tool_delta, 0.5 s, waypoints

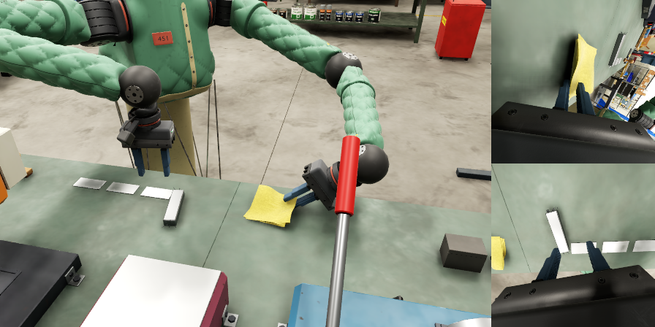R -225 524 795, 0 100 0, -100 0 6, 50. L 102 613 786, -76 62 18, -59 -78 18, 14. Camera 636, -1 54 84, 100 2 0

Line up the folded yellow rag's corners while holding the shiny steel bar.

R500500500500500500501 L521505354556498500511
